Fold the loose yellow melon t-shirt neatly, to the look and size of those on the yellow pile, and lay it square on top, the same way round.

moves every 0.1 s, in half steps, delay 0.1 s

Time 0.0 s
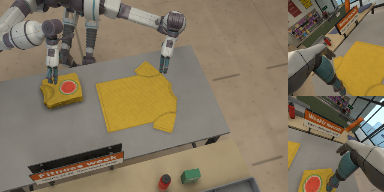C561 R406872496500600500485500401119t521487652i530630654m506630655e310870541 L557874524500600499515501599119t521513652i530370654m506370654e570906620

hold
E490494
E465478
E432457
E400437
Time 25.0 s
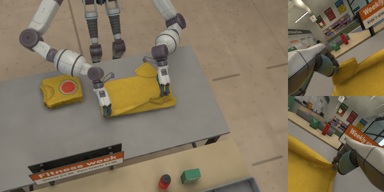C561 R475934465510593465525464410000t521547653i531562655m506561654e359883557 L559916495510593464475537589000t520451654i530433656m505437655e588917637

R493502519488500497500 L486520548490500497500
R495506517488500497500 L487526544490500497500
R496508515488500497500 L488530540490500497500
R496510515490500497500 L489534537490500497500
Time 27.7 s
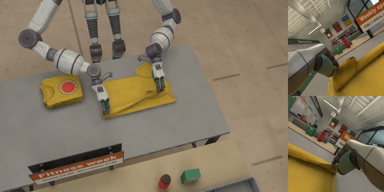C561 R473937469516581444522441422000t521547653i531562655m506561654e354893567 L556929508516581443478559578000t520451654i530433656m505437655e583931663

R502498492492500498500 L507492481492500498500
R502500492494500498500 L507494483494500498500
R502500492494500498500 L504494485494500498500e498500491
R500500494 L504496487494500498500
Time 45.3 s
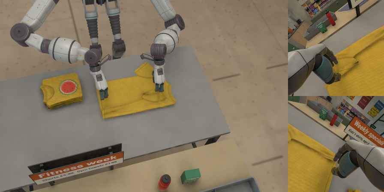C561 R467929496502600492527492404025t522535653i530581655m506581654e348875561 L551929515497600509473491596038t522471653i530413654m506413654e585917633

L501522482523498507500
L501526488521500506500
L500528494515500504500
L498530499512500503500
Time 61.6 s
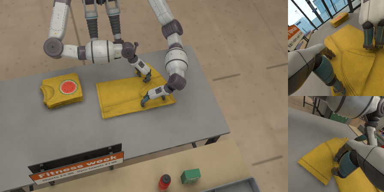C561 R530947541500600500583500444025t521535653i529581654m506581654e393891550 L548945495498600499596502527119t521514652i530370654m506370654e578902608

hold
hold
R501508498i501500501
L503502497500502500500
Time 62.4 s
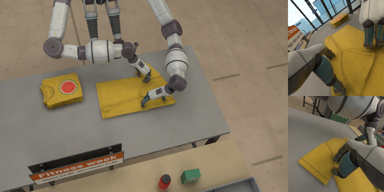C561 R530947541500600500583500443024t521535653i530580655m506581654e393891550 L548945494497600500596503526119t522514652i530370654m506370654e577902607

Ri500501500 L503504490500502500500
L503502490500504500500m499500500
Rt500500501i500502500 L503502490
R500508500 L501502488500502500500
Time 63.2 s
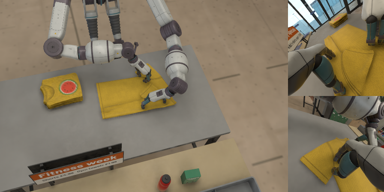C561 R530947541500600500583500444025t521536653i530581655m505581655e393891550 L549945490498600499598502522119t522512652i530370654m506370654e574899602

L503504488500504500500
R498508499500500500500m501500500 L503504490
L501502490500502500500t498498501
L503502490500502500500
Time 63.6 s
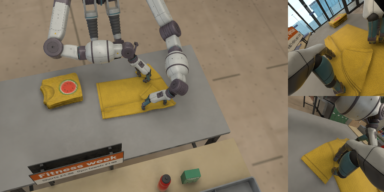C561 R530947541500600500583500444025t521536653i530581655m506581655e393891550 L549945488498600500598502520119t523509652i530370654m506369654e573896600

Ri500499500 L502502492t498499500
Rt500499500 L502504492499502502500t498499500
R500510500
Rt500498500
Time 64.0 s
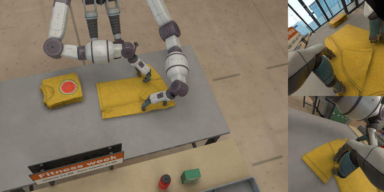C561 R530947541500600500583500444025t521536653i530581655m506581655e393891550 L550945487497600500598503519118t523509652i530370654m506369654e572895598

R500508500i500499500 Lm500501501
hold
hold
R498510499
Lt497500500
L502504499
Rt500499501i500499500 Lm500500499
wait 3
R500508500
hold
R498510499
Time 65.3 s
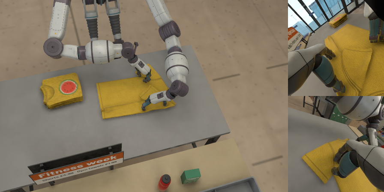C561 R530947541500600500583500444025t521536654i530581655m506581655e393891550 L550945487497600500598503519118t522508653i530370654m506370654e572895597

Rm499500499 Lt498500499
hold
Ri500499499 Lt499500500
hold
Rm501500501 Lm500500501
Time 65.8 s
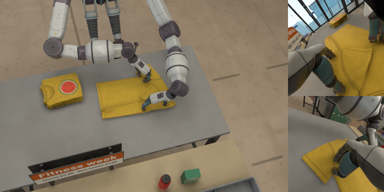C561 R530947541500600500583500444025t521536654i530580655m505581654e393891550 L550945487497600500598503519118t522509652i530370654m506370654e572895597

hold
Rt500497500
hold
Ri500501501
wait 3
Lm499501499
hold
hold
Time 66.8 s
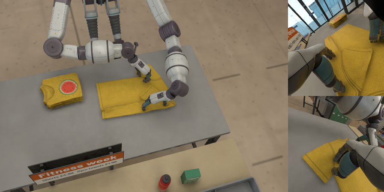C561 R530947541500600500583500444024t521535653i530580655m506581655e393891550 L550945487497600500598503519117t522508653i530370654m505370654e572895597

Ri500502500 L501502498500500500500t499500500
Rm499500500
hold
R500508500 Lm500499500
hold
Lm500499501
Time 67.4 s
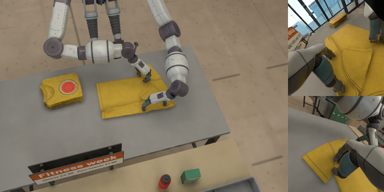C561 R530947541500600500583500444025t521535653i530581654m505580654e393891550 L550945487498600500598502519117t522508653i530370654m505370654e572895597

Rm501501500 L500500500
hold
R498510499t501497501i501501501 Lm501500500
Lt500500499
R498508499 L501500498
Ri500501500 Lt500501500
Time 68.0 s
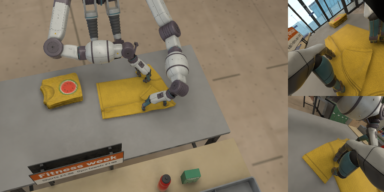C561 R530947541500600500583500444025t522535653i530581655m506581654e393891550 L550945487497600499598503519117t522508652i530370654m506369655e572895598

Lt500501500
Lt500503501
L502500501t500504500
Rt500498500 Lt500504499
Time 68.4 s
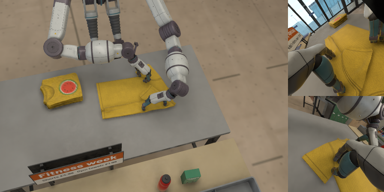C561 R530947541500600500583500444025t522535653i530581655m506581654e393891550 L550944487497600500598503519119t522510653i530370654m506369655e572895597

L501498498
L501494498
Ri499501500m500500501 L500492500t499501500
L500494500
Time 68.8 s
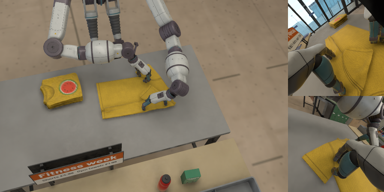C561 R530947541500600500583500444025t522535653i530581655m506581654e393891550 L550943487497600499598503519119t522513652i530370654m506369655e572894597

L500496500
Rt500498501m499500500 L501496498
L502498499
hold
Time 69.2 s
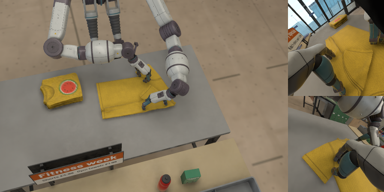C561 R530947541500600500583500444025t522535653i529581654m506580655e393891550 L550942487497600499598503519119t521513652i530370654m506369655e572894597

hold
Ri501501500
hold
Rm501500500
hold
hold
Rt499498500i500500501m500501500
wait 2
R494498498t500494500i500504500m500504500 L502500501500496500500t500492501i500503501m499504500
R488488499500502500500m500505500 L503496503500490500500t500489501i500507501m499507499
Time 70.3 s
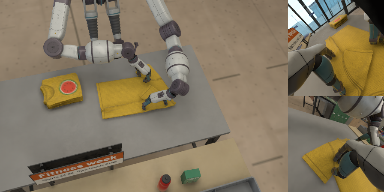C561 R530947541500600500583500444025t521535653i530580655m506581654e393891550 L550942487497600499598503519119t521513652i530370654m506369655e572894597

R487478496500504500500t500496500i500504500m500503500 L507492506500484500500t500487501i500510501m500510500
R484472497500504500500t500501500i500501500 L507490506500484500500t500488500i500510500m500511500
R482470497500506500500i500499500m500499500 L507494506501482498500t500489500i500510499m500511500
R478472496499506502500 L508494509501480498500t500489500i500510500m500511500
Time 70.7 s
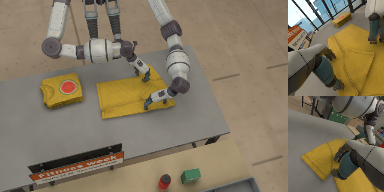C561 R527943540500600500581500442034t521530653i530585655m506585654e390890550 L551941488498600499596503528098t521499653i530381655m506380654e575896601

R476472495499508502500 L510492509500480500500t500491500i500510500m500511500
R475472493500510500500e480484496 L508490509500480500500t500493500i500510500m500511500
R471474492500510500500e476484497 L510492509500476500500i500511500m500511500
R465476490500510500500e475486499 L510490509501476498500t500497500i500505500m500505500
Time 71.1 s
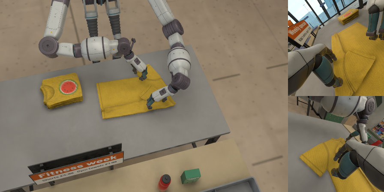C561 R522937539500600500578500437032t521532653i530583655m506584654e386887549 L553939489499600500591501542073t521487653i530394655m506394654e579900607

R463480491502512501500e472490502 L509492511501474498500t500497500i500504500m500505500
R459484490502512501500e469490506 L512490510500474500500t500497500i500502500
R457486490500512500500e467492507 L514490510500472500500t500496500i500504500
R453490489499514502500e464492508 L513492512500472500500t499500500i500501500
